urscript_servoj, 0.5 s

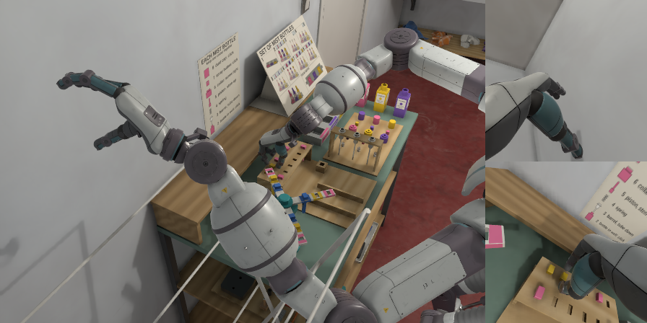R joints 121 26 -107 98 53 -65 83, 803 24 113, -1 0 -100, 100 2 -1, 15, tips 21 33 153, 23 83 155, 9 55 93. L joints 84 56 -10 88 8 -29 33, 866 668 701, 91 37 -18, -20 0 -98, 119, tips 21 14 152, 30 -130 154, 6 -130 154. Torso joints 439. Camera 232 1080 1158, 42 -63 -65, -85 -53 -4
servoj([2.1099, 0.4524, -1.8736, 1.7027, 0.9330, -1.1387, 1.4510]) # right
rq_move(223) # right
set_thumb([0.021, 0.033, 0.153]) # right
set_index([0.023, 0.083, 0.155]) # right
set_middle([0.009, 0.055, 0.093]) # right
servoj([1.4627, 0.9829, -0.1810, 1.5388, 0.1329, -0.5021, 0.5834]) # left
rq_move(0) # left
set_thumb([0.021, 0.014, 0.152]) # left
set_index([0.030, -0.130, 0.154]) # left
set_middle([0.006, -0.130, 0.154]) # left
set_torso([0.439])

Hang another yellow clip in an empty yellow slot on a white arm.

servoj([2.1020, 0.4540, -1.8744, 1.7035, 0.9225, -1.1350, 1.4554]) # right
set_index([0.023, 0.082, 0.154]) # right
set_middle([0.009, 0.055, 0.092]) # right
